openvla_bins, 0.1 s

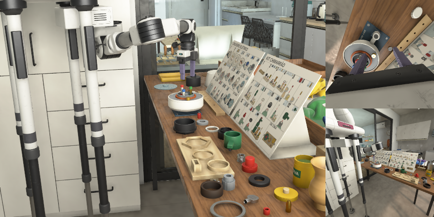R 115 -154 1796, 2 96 29, 58 -25 78, 74. Base. Camera 527, -3 -96 -29

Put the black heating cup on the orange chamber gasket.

130 124 146 127 117 124 105 128 128 128
